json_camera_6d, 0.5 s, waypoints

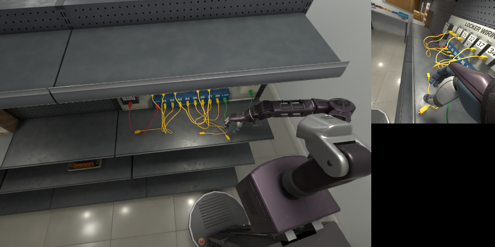R 226 32 925, -16 71 69, -89 -41 22, 26, tips 13 20 104, 18 59 105, 3 59 105, -10 59 103, -23 61 92. Base. Camera 2001, -1 -50 -87
{"arm": {"position": [0.226, 0.032, 0.925], "rotation": [-0.436, 0.572, -0.695, -0.886, -0.410, 0.218], "gripper": 0.026, "thumb": [0.013, 0.020, 0.104], "index": [0.018, 0.059, 0.105], "middle": [0.003, 0.059, 0.105], "ring": [-0.010, 0.059, 0.103], "little": [-0.023, 0.061, 0.092]}, "base": [0.000, 0.000, 0.000]}

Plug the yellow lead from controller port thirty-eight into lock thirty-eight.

{"arm": {"position": [0.228, 0.061, 0.961], "rotation": [0.055, 0.735, -0.676, -0.997, 0.076, 0.002], "gripper": 0.026, "thumb": [0.013, 0.021, 0.104], "index": [0.018, 0.059, 0.105], "middle": [0.003, 0.058, 0.105], "ring": [-0.010, 0.059, 0.103], "little": [-0.023, 0.061, 0.092]}, "base": [0.000, 0.000, 0.000]}
